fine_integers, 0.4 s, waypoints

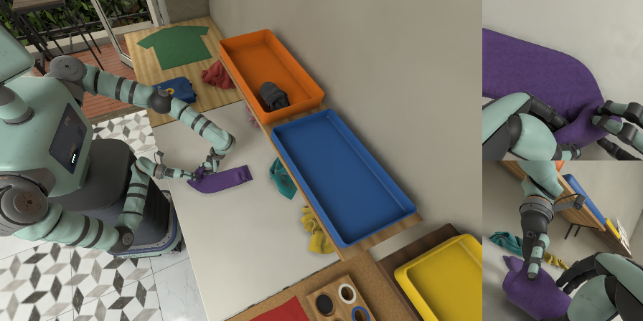R 425 -10 814, 69 5 -72, 65 -48 59, 42, tips 12 12 104, 18 66 105, 3 67 105. L 463 17 817, -88 9 -48, -43 31 85, 7, tips 12 -28 105, 18 -47 105, 3 -48 105. Base. Camera 586 -464 1696, 6 50 -86, 100 -10 1
42548,-1008,81389,22540,13673,9462,4206,1243,1184,10447,1787,6641,10539,319,6659,10541,46258,1660,81653,12295,-18007,-8347,710,1235,-2792,10481,1773,-4748,10515,306,-4776,10515,0,0,0

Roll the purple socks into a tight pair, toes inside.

42821,-1148,80501,23213,13822,9278,3401,1299,1900,10400,1787,6130,10491,321,6294,10491,46254,1668,81655,12291,-18000,-8352,451,1259,-2976,10441,1767,-4598,10490,310,-4701,10477,-3,-6,-1
